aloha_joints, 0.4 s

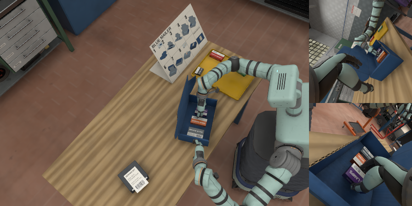R joints 79 41 -41 98 114 -96 6, 537 -30 29, 1 -6 -100, 5 100 -6, 35, tips 12 14 105, 17 61 105, 3 61 105. L joints 49 68 9 106 140 -94 -19, 528 260 183, 35 -31 -88, -10 93 -37, 60, tips 13 -3 105, 18 -76 105, 3 -76 105. Torso joints 106. Base. Camera 497 679 1423, 20 -45 -87, -96 -25 -10
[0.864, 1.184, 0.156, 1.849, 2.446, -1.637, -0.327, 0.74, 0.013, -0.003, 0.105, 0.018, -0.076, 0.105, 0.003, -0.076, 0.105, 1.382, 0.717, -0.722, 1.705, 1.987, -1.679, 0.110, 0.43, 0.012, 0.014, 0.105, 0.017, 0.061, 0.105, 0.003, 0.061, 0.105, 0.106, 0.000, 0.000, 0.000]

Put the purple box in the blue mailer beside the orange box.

[0.870, 1.186, 0.154, 1.845, 2.448, -1.639, -0.326, 0.75, 0.012, -0.004, 0.105, 0.018, -0.076, 0.105, 0.003, -0.076, 0.105, 1.386, 0.711, -0.740, 1.691, 1.987, -1.692, 0.114, 0.41, 0.012, 0.013, 0.105, 0.017, 0.062, 0.105, 0.003, 0.062, 0.105, 0.105, 0.000, 0.000, 0.000]
